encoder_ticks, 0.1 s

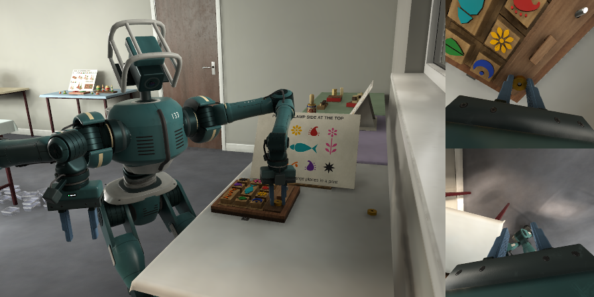R joints 111 69 -99 102 -81 99 -118, 430 -371 168, -1 0 -100, -50 -87 1, 46. L joints 109 58 -120 113 -85 75 18, 414 266 47, -1 1 -100, 56 83 0, 27. Torso joints 260. Base. Camera 1231 -543 580, -78 56 -29, 60 80 -4
3306,2837,924,3204,1128,3177,706,46,3292,2703,687,3337,1077,2898,2254,27,260,0,0,2048

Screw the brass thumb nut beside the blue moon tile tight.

3305,2837,924,3202,1128,3176,704,46,3281,2703,700,3334,1074,2896,1936,18,260,0,0,2048
